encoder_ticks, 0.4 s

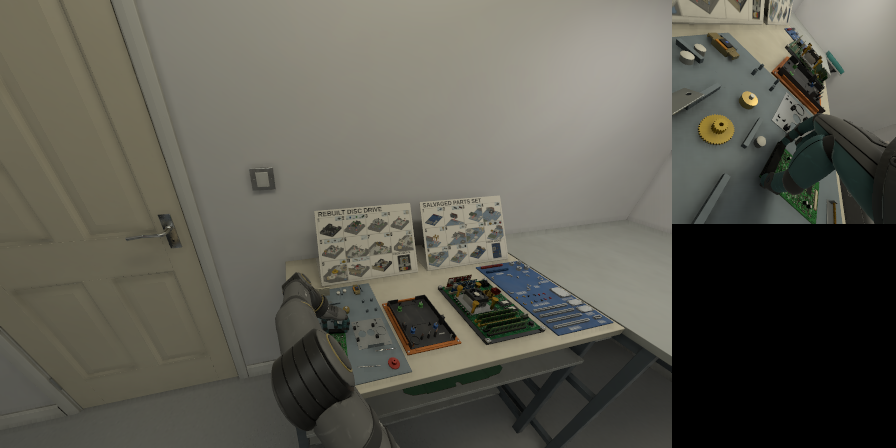R joints -51 44 -44 86 -6 74 113, 491 55 18, 0 0 -100, -15 -99 0, 30, tips 13 11 104, 14 69 106, 5 37 56. Torso joints 427. Base. Camera 30 142 629, 87 -16 -46, -18 -98 0
1472,2548,1553,3022,1985,2893,3336,30,13,11,104,14,69,106,5,37,56,427,0,0,2048

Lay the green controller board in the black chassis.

1471,2528,1544,3016,1974,2911,3322,15,15,39,97,16,41,99,5,37,54,427,0,0,2048
